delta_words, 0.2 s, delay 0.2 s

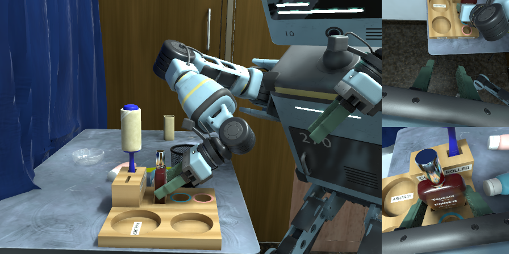R -58 321 738, -80 59 0, 0 0 100, 68. L 230 146 594, -57 80 16, 27 0 96, 42. Base. Camera 373, 1 24 97, 100 -3 0

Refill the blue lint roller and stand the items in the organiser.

R open 12 L right 0 B500500500
